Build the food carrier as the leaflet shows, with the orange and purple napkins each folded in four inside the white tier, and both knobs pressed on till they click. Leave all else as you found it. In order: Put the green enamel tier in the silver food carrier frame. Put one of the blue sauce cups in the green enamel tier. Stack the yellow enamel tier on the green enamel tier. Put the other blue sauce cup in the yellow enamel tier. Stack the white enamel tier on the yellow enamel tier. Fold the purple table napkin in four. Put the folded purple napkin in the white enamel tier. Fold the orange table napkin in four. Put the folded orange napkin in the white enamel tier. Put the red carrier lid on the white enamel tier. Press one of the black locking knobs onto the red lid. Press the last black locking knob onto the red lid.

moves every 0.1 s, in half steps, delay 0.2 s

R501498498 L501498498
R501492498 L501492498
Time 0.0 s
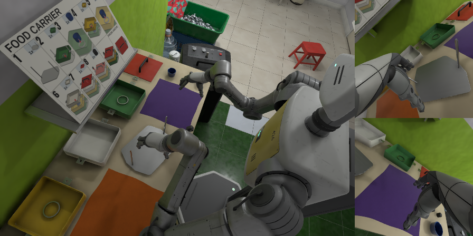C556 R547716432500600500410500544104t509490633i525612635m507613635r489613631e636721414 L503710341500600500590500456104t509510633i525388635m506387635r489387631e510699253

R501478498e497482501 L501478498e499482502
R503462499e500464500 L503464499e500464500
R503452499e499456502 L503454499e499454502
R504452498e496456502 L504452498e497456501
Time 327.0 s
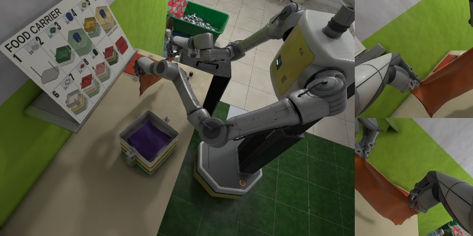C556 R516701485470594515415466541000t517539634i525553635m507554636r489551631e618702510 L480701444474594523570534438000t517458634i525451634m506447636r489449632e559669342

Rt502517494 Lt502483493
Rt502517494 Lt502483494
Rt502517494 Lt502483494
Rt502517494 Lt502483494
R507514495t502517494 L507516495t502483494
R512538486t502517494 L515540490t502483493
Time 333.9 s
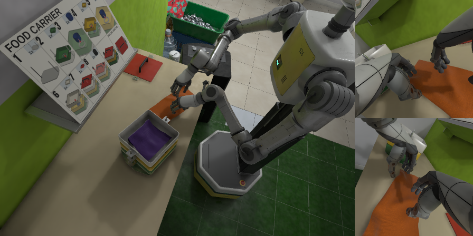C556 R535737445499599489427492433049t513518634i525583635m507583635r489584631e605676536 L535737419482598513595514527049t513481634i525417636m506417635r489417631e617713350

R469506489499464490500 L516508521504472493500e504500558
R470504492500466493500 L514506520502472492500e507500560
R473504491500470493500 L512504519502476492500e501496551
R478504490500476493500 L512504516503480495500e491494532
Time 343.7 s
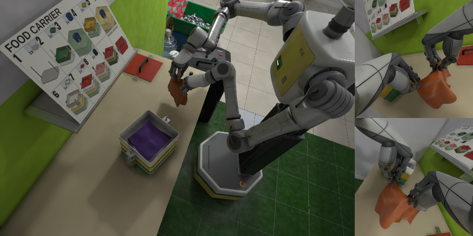C556 R528704441492598481433480429000t517541634i526556636m506560635r489560631e598654540 L537704421479596515595517528000t516462635i526447635m506446636r489448631e603708352

Rt502518493 Lt502484495i497509496 B492554487
Rt502518493 Lt502482494i497510496m500506497 B492559486
R501500503t502518493 Lt502481493 B492562485
Rt502518493 Lt502485495i497510496 B492562485
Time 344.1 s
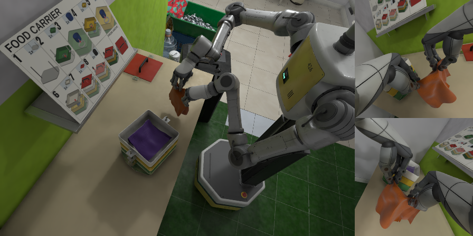C556 R530704422491598482430481431000t517541634i526556636m506560635r489560631e604654519 L539704402479596517596517524000t516462635i526447636m507446636r489448631e602708331

Rt502518493 Lt501490497i497507497m500504498 B492560485
Rt502518493 Lt501491497 B492556487
Rt502518493 Lt501491497 B493551488
Rt502518493 Lt501489497m499504498 B494542490
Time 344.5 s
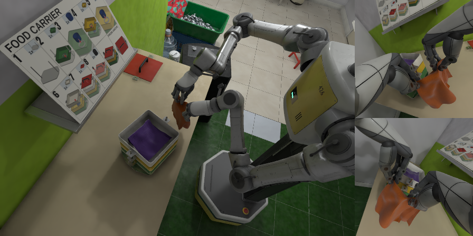C556 R532704401490598482427481434000t517541634i526556636m506560635r489560631e610653495 L540704380480596518597516520000t516462635i525446636m507446636r489448631e599708307

Rt502518493 Lt501490497 B495531492
Rt502518493 Lt501489497 B497520495
Rt502518493 Lt501490497 B499509498
Rt502518493 Lt501490497
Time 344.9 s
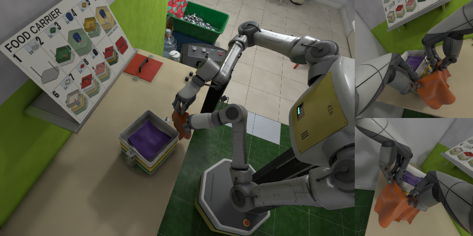C556 R533704389490598483425481436000t517541634i526556636m506560635r489560631e613653482 L540704368480596519597516517000t516462634i525446636m507446636r489448631e597708294

Rt502518493 Lt501490497
Rt502518493 Lt501490497
Rt502518493 Lt501488497i498509497
Rt502518493 Lt501486496m500505498
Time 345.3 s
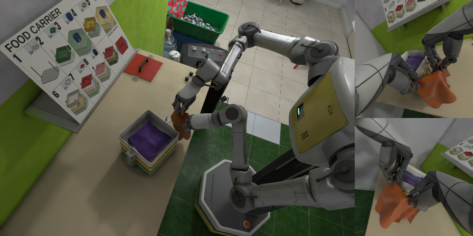C556 R533704390490598482425480436000t517541634i526556636m506560635r489560631e613653482 L540704369480596518597517517000t516462634i525446636m506446636r489448631e597708294

Rt502518493 Lt502484495i497511496m500505497
Rt502518493 Lt501490497i498508497m500504498
Rt502518493 Lt501490497i498507497
Rt502518493 Lt501489497
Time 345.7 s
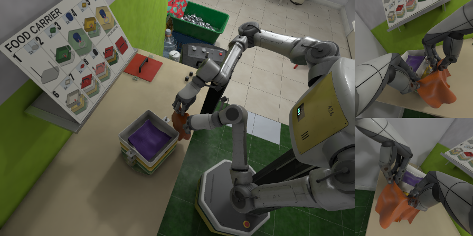C556 R533704389490598482425481436000t517541634i526556636m506560635r489560631e613653482 L540704369480596518597516517000t516462635i526447635m507446636r489448631e597708294

Rt502518493 Lt501490497
R503498495t502518493 Lt501488497i498506498
R509498489500508504500t502518493 L503498488501508503500t502486496i497507498m499505498
R515498481498516508500t502518493 L500498479500516507500t501487496i498506498m499504498
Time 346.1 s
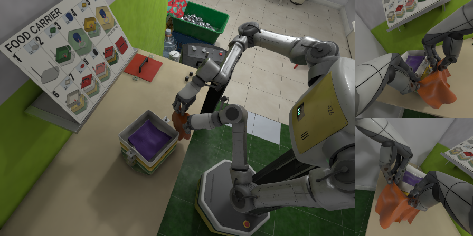C556 R533704389490598482425481436000t517541634i526556636m506560635r489560631e613654482 L540704369480596518597516517000t516463635i526448635m507446636r489448631e597708294

R522498474496522511500t502518493 L500498472499522509500t501486496i497508497m499505498
R527500469495528513500t502518493 L500498468498524511500t501488496i498508497
R528500468495528516500t502518493 L500500468500526512500t501490497i498506498m500504498
R527500469495528516500t502518493 L500500468500526512500t501490497
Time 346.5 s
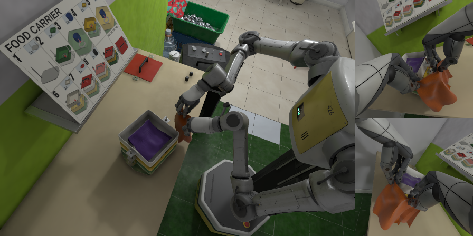C556 R536704385480596482418473450000t517541634i526555636m506560635r489560631e621669477 L540704364477595520597523502000t516462635i525447635m507446636r489448631e597708282

R525500468494530515500t502518493 L498498467498526511500t501488496i498507497e493484420
R526500467494530515500t502518493 L498498467498526511500t502486496i498508497m499505498e492478417
R526496462495528516500t502518493 L499496462500526512500t501487497i498507498m499504498e497476413
R527490453495528516500t502518493 L501490454501526510500t502485495i498507497m499505497e500470408
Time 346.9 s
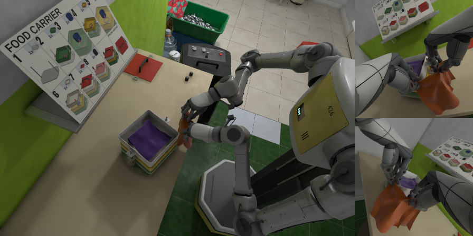C556 R541704379465592484413462470000t517541634i526555636m506560635r489560631e630688464 L539704357474593524594531483000t516463635i525449635m507446636r489448631e596705264

R527478437496528514500t502518493 L500478440501526510500t502483495e501458399
R525468424496528514500t502518493 L498466427500526512500t502482494i497509496m500506497e500444387
R517460415496526514500t502518493 L493458420498524511500t502480493i497509496e502430384
R508456410496526511500t502518493 L485454418499522509500t502479493i497510496m499507497e502416384
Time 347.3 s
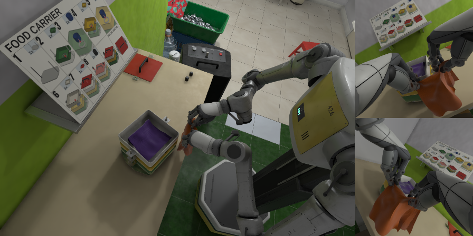C556 R546700366452587489413451491000t517541634i526556636m506560635r489560631e634704442 L539700345471591530585538465000t516463635i525448635m506446636r489448631e597696242

R490458413496526511500t502518493 L467458421499522509500t502479493e499402389
R472464420496526514500t502518493 L450464427499524509500t502479493m499507496
R463474435496522511500t502518493e458496404 L443472442499522509500t502479493
R463482451497518510500t502518493e462490430 L447480456499518509500t502479493
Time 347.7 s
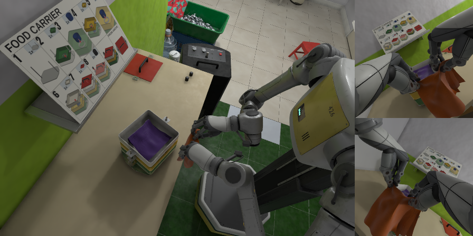C556 R543691347442582497418443510000t517541634i526556636m506560635r489560631e627710413 L532691328471589534575543450000t516463635i525448635m506447636r489448631e596675218

R474488469498514508500t502518493e474490453 L460486473500512507500t502479493
R485492482497508505500t502518493e485494470 L475488483500506504500t502479493
R494496494t502518493 L488492493t502479493
R502496501499500502500t502518493 Lt502481494i497509496m500506497
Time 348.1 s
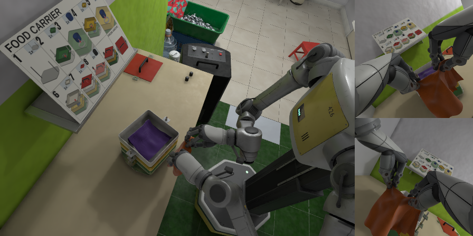C556 R536688338438578502423439520000t517542634i526556636m506560635r489560631e621708401 L522688321471588537567547442000t516462635i526448635m506447636r489448631e595663211

Rt502518493 Lt502479493i497510496
Rt502518493 Lt502481494i497509496
Rt502517494 Lt502479493i496510496m499507496
Rt502518494 L503500499500502500500t502479493
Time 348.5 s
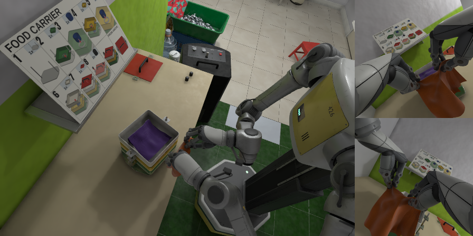C556 R536688338438578502424438520000t517542634i526556636m506560634r489560631e620708400 L522688321470588537567547443000t516462635i526449635m507446636r489448631e595662211

Rt502517493 Lt502479493
Rt502517493 Lt502479493
Rt502517493i496487495 Lt502479493
Rt502517494 Lt502479493
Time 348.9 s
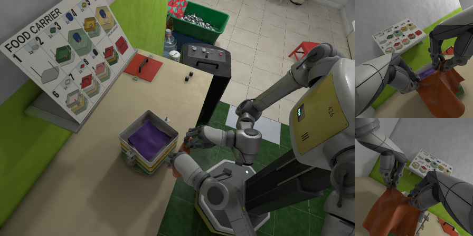C556 R536688338438578502424438520000t517542634i526556636m506560634r489560631e620708400 L522688321471588538567547442000t516462635i524448635m507447636r489448631e595662210

Rt502517494 Lt502479493
Rt502517494 L500498500t502479493
Rt502518494 Lt502479493
Rt502518494 Lt502480493
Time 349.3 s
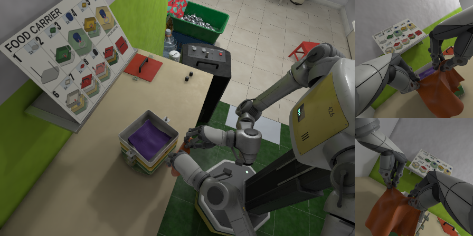C556 R536688338437578502424438520000t517542634i526556636m506560634r489560631e620708400 L522688321471588538567547442000t516462635i524447635m507447636r489448631e595662210

Rt502517494 Lt502480493
Rt502517494 Lt502480493
Rt502517494m500495499 Lt502479493
Rt502517494 Lt502479493
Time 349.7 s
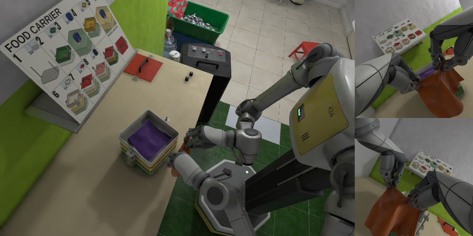C556 R536688338437578502424438520000t517542634i526557636m506560635r489560631e620708400 L522688321471588538567547442000t516462635i524447635m507447636r489448631e595662210

Rt502518493m500495498 Lt502480493
Rt502518493 Lt502480493
Rt502518493 Lt502479493
Rt502518493 Lt502479493
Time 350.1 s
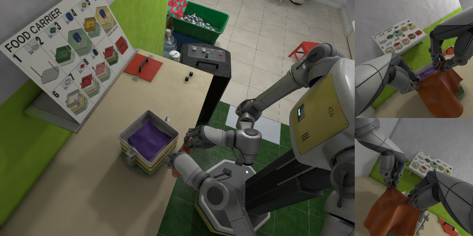C556 R536688338437578502424438520000t517542634i526557636m506560635r489560631e620708400 L522688321471588538567547442000t516462635i524447635m507447636r489448631e595662210

Rt502518493 Lt502480493
Rt502518493 Lt502480493
Rt502518493 Lt502480493
Rt502518493 Lt502479493
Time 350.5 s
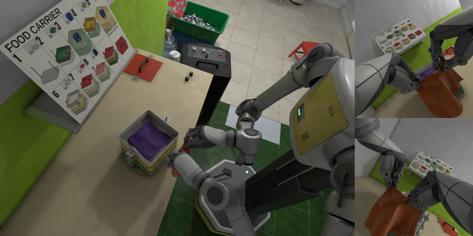C556 R536688338437578502424438520000t517542634i526557636m506560635r489560631e620708400 L522688321471588538567547442000t516462635i524447635m507447636r489448631e595662210

Rt502518493 Lt502479493
Rt502518493 Lt502480493
Rt502518493 Lt502480493
Rt502518493 Lt502480493
Rt502518493 Lt502479493
Rt502518493 Lt502479493
R500500507t502518493 L498500503t502480493
R485508519t502518493 L484508516t502480493
R467518534t502518493 L466516531t502480493
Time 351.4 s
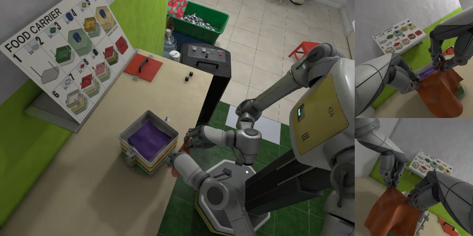C556 R536688338437578502424438520000t517542634i526557636m506560635r489560631e620708401 L522688321471588538567547442000t516462635i524447635m507447636r489448631e594662210

R454524543t502518493 L454522540t502479493
R450526547t502518493e485492542 L447524544t502479493
R450524547t502518493e482490543 L450524543t502479493
R452524547t502518493e486490540 L450524543t502480493
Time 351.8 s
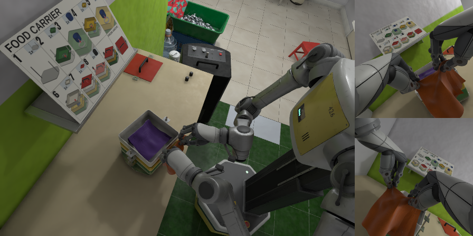C556 R528692345438578502424439520000t517542634i526556636m506560635r489560631e618707407 L514692328471588537567546442000t516462635i524447635m507447636r489448631e586668219

R453524545t502518493e488490537 L451524541t502480493
R454522543t502518493e487490534 L454522540t502480493
R457524542t502518493e488490530 L456522537t502479493
R461524540t502518493e489490528 L458522536t502479493
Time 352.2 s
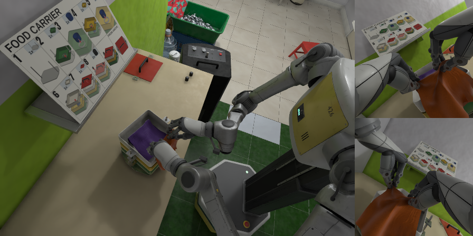C556 R516698354438578502424439520000t517542634i526556636m506560635r489560631e616705415 L502698337471588537567546442000t516462635i524447635m507447636r489448631e578672229

R462520538t502518493 L461522535t502479493
R463520536t502518493 L463520532t502480493
R466520536t502518493 L466518531t502480493
R469520533t502518493 L467518529t502479493
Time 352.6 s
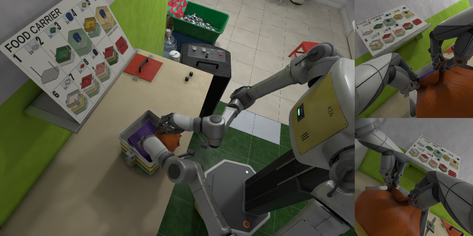C556 R507703361438578502424439520000t517542634i526556636m506560635r489560631e613703420 L493703344471588537567546442000t516462635i524447635m507447636r489448631e573675239

R470520531t502518493 L468518528t502479493
R470518531t502518493 L471518527t502479493
R470518531t502518493e485486519 L471518527499498502500t502480493
R470518531t502518493 L471516527t502480493
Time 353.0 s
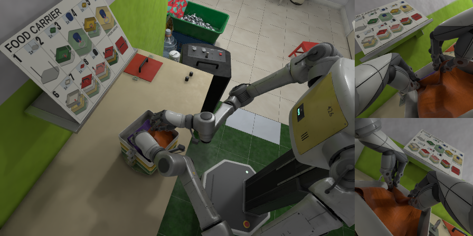C556 R499708368438578502424439520000t517542634i526556636m506560635r489560631e612702422 L484708351471588537567546442000t516462635i524447635m507447636r489448631e568677247

R477516528t502518493 L475514523t502479493
R484510521t502518493 L484510516t502481494i498510496m499506497
R492504514t502518493 L493504508t502479493i498511496
Rt502518493 Lt502479493
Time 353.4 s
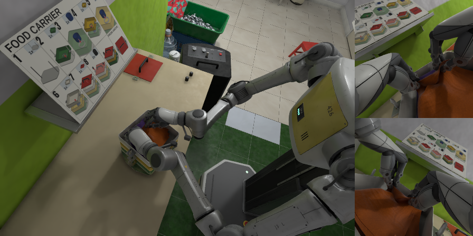C556 R493712373438578502424439520000t517542634i526556636m506560635r489560631e609700424 L479712356471588537567547442000t516462635i524447635m507447636r489448631e566678254

Rt502518493 Lt502485495i498508497m499505497
Rt502518493 Lt501490497i498506498m499504498
Rt502518493 L502498501t501490497
Rt501514495i497490496m500497499r500501500 Lt501491497i499503498m500502498r500498500
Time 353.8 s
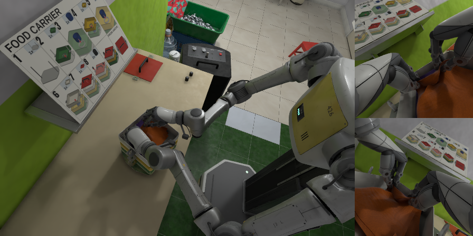C556 R492712374438578502424439520000t517542634i526556636m506560635r489560631e609699425 L478712356470588537567547442000t516462635i525447635m506446636r489448631e566678255

Rt500504498i499499499m500502500r500504501 Lt500497498i500494501m500494499r500491501
Rt499494499i500511500m500507500r500507501 Lt500503499i500489500m500487499r500489500
Rt499492500i500511499m500508500r500507501 Lt499504499i500486501m500487499r500485500
Rt498491501i499511499 Lt499505500i500483500m500491500r500491500
Rt499495501i500504500r500502500 Li500492499
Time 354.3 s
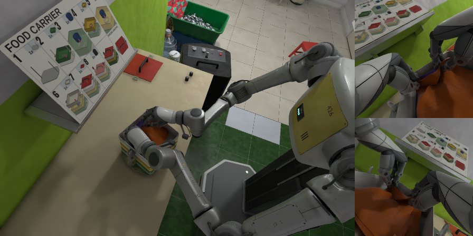C556 R492712374438578502424439520006t517540633i525561636m507564635r489565631e610699425 L478712356470588537567547442006t516463634i525442636m506438635r489439631e566678255

Ri500501500 Li500498499
Lr500499500
R505482499t500497500i500503500m500503501r500504500 L505484499t499504500i500497500m500496500r500495500
R509460496t500500499i499500500m500500501r500501500 L509462496t500502500i500499500m500499500r500498500
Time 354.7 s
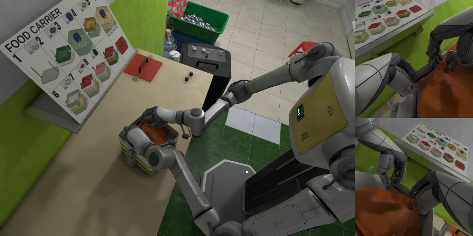C556 R492712374438578502424439520019t516533635i525568636m507568635r489568632e610699425 L478712356470588537567547442019t516466634i525431635m507432635r489432632e566678255

R513446505501500498500t500497500i500503500m500503500r500503500 L517446498498496499500t499504500i500496500m500496500r500496500
R518438522502500497500t499495500i500505500m500506500r500505500e488486525 L525438501498492496500t499503500i500497500m500497500r500497500e486476488
R525444549501500494500t499491500i500509500m500509500r500508500e496484546 L537444512496484491500e487486502
R531456578500500488500i500507500m500507500e510482563 L546456520492474486500
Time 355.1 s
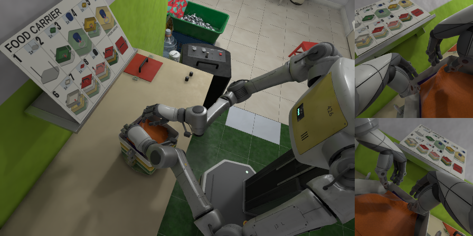C556 R494704374438579502423439520023t515531634i525570636m507570635r489571632e608698428 L480704355470589536569546444025t515470634i525429635m507429635r489428632e564675251

R538478594500500484500e522484570 L551470527490470485500t500501500m500499500
R546500593504500481500t500499500e531486571 L549480531490470485500
R548516590504502481500e536486569 L548486530490470485500
R547526587503502479500e542484568 L549486528490468485500
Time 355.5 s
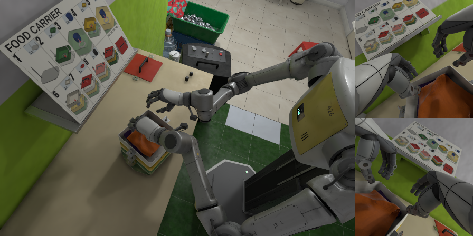C556 R502697391446584503418447519039t514523634i525578636m507578635r489578632e614695443 L490696359473593526582536456029t515472634i525427635m507426635r489426632e563677258

R545530586503500479500e544480564 L549486528488468484500
R545532586502500480500e545478563 L548488530488468484500
R539530580503502483500e540478555 L546488529490470485500
R530526568502500485500 L546488529490470485500
